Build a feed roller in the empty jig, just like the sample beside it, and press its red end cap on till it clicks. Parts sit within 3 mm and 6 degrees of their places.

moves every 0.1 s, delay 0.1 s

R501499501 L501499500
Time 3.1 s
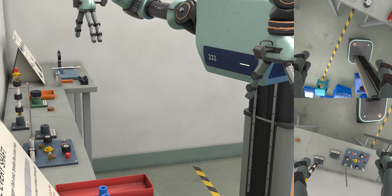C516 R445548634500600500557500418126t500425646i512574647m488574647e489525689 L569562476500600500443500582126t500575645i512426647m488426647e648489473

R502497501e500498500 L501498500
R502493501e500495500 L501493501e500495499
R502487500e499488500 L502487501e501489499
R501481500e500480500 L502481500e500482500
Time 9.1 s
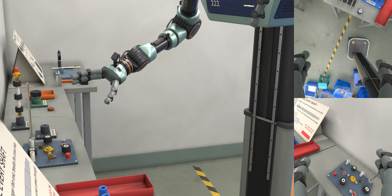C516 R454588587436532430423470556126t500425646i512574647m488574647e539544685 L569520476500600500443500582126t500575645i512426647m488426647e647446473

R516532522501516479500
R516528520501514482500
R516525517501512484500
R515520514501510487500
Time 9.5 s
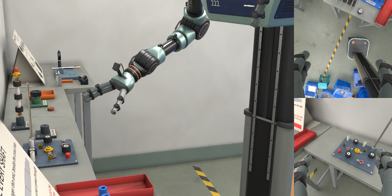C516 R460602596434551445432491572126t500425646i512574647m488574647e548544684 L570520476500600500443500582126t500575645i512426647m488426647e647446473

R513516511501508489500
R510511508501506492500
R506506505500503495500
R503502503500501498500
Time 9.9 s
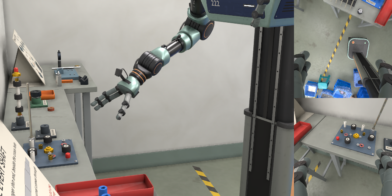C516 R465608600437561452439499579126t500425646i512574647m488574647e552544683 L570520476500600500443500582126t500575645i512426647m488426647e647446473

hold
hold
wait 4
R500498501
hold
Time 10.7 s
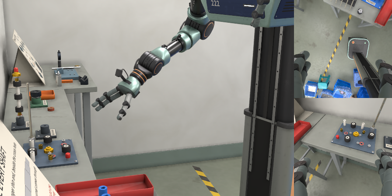C516 R466609601437561452439500580126t500425646i512574647m488574647e552544683 L570520476500600500443500582126t500575645i512426647m488426647e647446473

hold
hold
B504503495
B513509484
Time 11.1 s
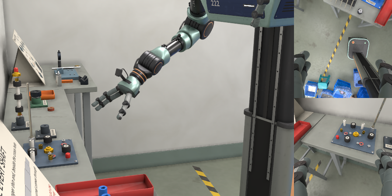C516 R465608601437561452439500580126t500425646i512574647m488574647e552544684 L569520476500600500443500582126t500575645i512426647m488426647e647446473

R500500499 B526518470
B538525458
B547531447
B552534442
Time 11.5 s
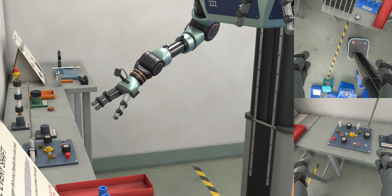C516 R463608600433561458447500585126t500425646i512574647m488574647e555544676 L555519467500600499451500587126t500575645i512426647m488426647e634446459

B553534440
B551532443
B546529447
B537524457
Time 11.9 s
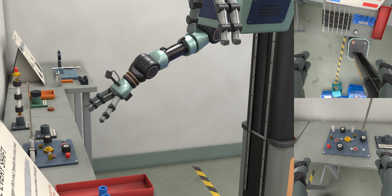C516 R455608596427562470462500592126t500425646i512574647m488574647e560544657 L523521448500600500466500594126t500575645i512426647m488426647e602446430

B524516471
B511508486
hold
hold
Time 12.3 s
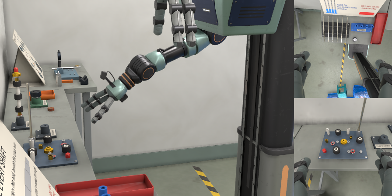C516 R451609595425562476469500595126t500425646i512574647m488574647e561544647 L508521443501600500473500596126t500575645i512426647m488426647e583447417

hold
hold
hold
hold
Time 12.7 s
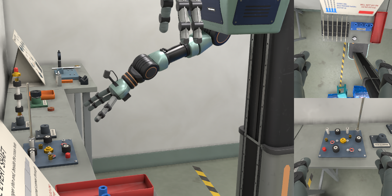C516 R453608597425561475469500595126t500425646i512574647m488574647e561544647 L511520445500600500473500596126t500575645i512426647m488426647e583447417

hold
hold
hold
hold
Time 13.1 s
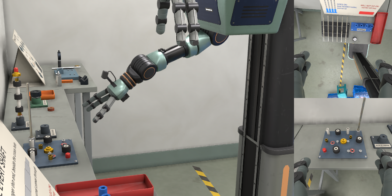C516 R452608596425561475469500595126t500425646i512574647m488574647e561544646 L510520444500600500473500596126t500575645i512426647m488426647e583446417

R495500502500499503500t500507500i500494500m500494500
R487501502499497506500t500512500i500488500m500488500
R477502504498495509500t500511500i500489500m500489500
R471502505497495512500t500509499i500490499m500490499
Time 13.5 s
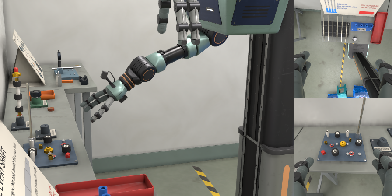C516 R449608597422557473466499594114t500434646i512565647m488565647e560545646 L510520444500600500473500596126t500575645i512426647m488426647e583446417

R469502506495496514500t500507500i500489500m500489500
R471503505494497513500t500506500i500489500m500489500
R469504505494498514500t500506500i500488500m500488500
R466503506494500515500t500506500i500489500m500489500
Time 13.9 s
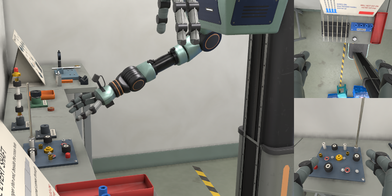C516 R436609599415540465461498592093t500443646i512552647m488552647e553549645 L510520445500600500473500596126t500575645i512426647m488426647e583447417

R464503506493501515500t500507500i500489500m500489500
R463503506492501515500t500508500i500488500m500488500
R464504505493501515500t500509500i500488500m500488500
R466503505493502514500t500509500i500488500m500488500
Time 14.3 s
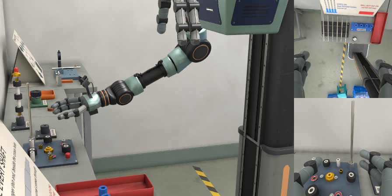C516 R421610602409517463462499592071t500451646i512539647m488539647e542558636 L510520444500600500473500596126t500575645i512426647m488426647e583447417

R472502504494502511500t500509500i500488500m500488500
R479501504496502508500t500509500i500488500m500488500
R488501503498501505500t500512500i500493500m500493500
Rt500512500i500494500m500494500
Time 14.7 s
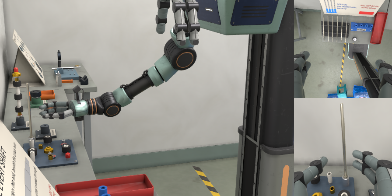C516 R410611603407501464464500593046t500462646i512525647m488525647e529563628 L510520444500600500473500596126t500575645i512426647m488426647e583446417

Rt500512500i500496500m500496500
Rt500503500i500498500m500498500
R501499500t500508498i500492498m500492498
Rt500505500i500499500m500499500
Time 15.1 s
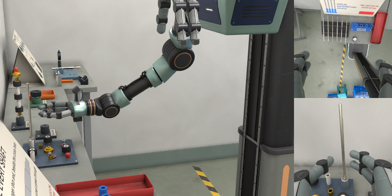C516 R409611603407500464464500593031t500473646i512521647m488521647e527563626 L510520444500600500473500596126t500575645i512426647m488426647e583447417

R499499500t500505499i500497499m500497499
R494500498t500502501i500499501m500499501
R488501496t500505500
R484502494
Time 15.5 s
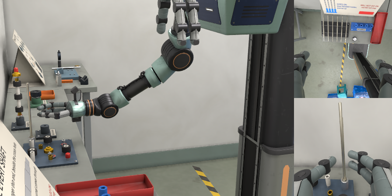C516 R407611603407500464464500593022t500478645i512517646m488517646e526563626 L510520444500600500473500596126t500575645i512426647m488426647e583446417

R482502493t500504499i500497499m500497499
R484502494t500501500i500499500m500499500
R488501495
R495500498i500501500m500501500
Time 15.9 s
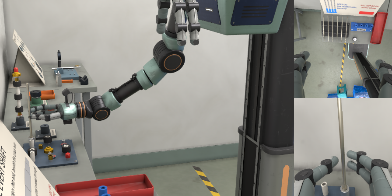C516 R400613600407500464464500593016t500482645i512516647m488516647e518564621 L510520444500600500473500596126t500575645i512426647m488426647e583447417

R499499500
Ri500499500m500499500
Rt500505500i500495500m500495500
hold
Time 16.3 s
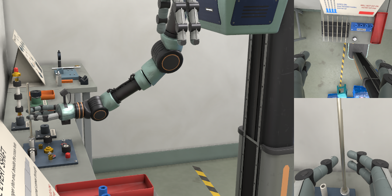C516 R399613600407500464464500593017t500482645i512516647m488516647e517564621 L510520444500600500473500596126t500575645i512426647m488426647e583447417

Rt500505500i500495500m500495500
Rt500505500i500495500m500495500
Rt500505500i500495500m500495500
Rt500499500i500495500m500497500
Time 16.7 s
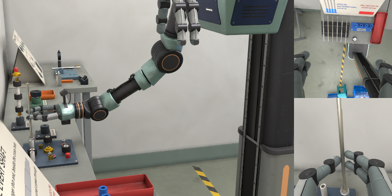C516 R399613600407500464464500593006t500488646i512510647m488511647e517564621 L510520444500600500473500596126t500575645i512426647m488426647e583447417

Rt500503498i500497498m500497498
Rt500508496i500495497m500495497
Rt500513494i500494496m500493496
Rt500512495
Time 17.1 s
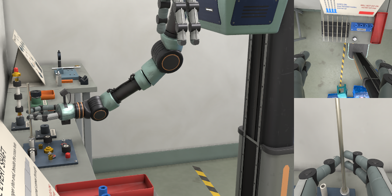C516 R399613600407500464464500593004t500488645i512509646m488509646e517564621 L510520444500600500473500596126t500575645i512426647m488426647e583447417

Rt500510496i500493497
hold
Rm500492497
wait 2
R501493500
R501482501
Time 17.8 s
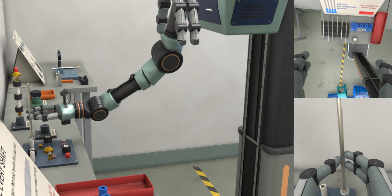C516 R399613600407500464464500593003t500489645i512509646m488509646e517564621 L510520444500600500473500596126t500575645i512426647m488426647e583447417

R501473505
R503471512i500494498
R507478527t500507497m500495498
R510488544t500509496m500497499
